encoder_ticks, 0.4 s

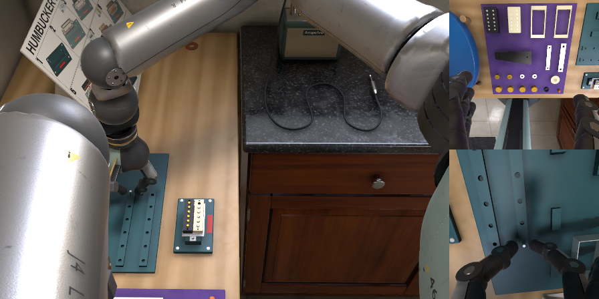R joints 97 54 -117 89 -66 3 121, 553 -384 26, 4 0 -100, 100 8 4, 14, tips 0 -17 145, 23 103 129, 0 15 147, -23 98 134. L joints 130 4 -116 98 -62 37 -86, 484 -28 257, 0 0 -100, 0 -100 0, 126, tips 0 76 145, 23 -74 147, 0 -74 147, -23 -74 147. Torso joints 718. Base. Camera 311 150 769, 7 -66 -75, -100 -10 0
3150,2659,714,3065,1296,2079,3425,14,0,-17,145,23,103,129,0,15,147,-23,98,134,3529,2091,728,3158,1345,2466,1067,126,0,76,145,23,-74,147,0,-74,147,-23,-74,147,718,0,0,2048

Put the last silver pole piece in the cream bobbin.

3148,2660,714,3066,1298,2076,3425,9,0,-13,145,23,103,129,0,10,147,-23,102,129,3529,2091,728,3157,1345,2466,1066,126,0,76,145,23,-74,147,0,-74,147,-23,-74,147,718,0,0,2048
